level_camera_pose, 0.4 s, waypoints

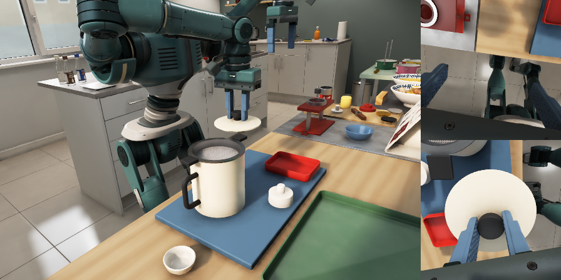R 58 237 715, -2 100 0, -84 -1 54, 31. L 227 97 969, 0 100 0, -70 0 -72, 110. Base. Camera 424, -2 39 92, 100 6 0
R514559429498600500416499554031 L557524492500600500430500428110 B500500500

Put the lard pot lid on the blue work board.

R514583429499600500416499554021
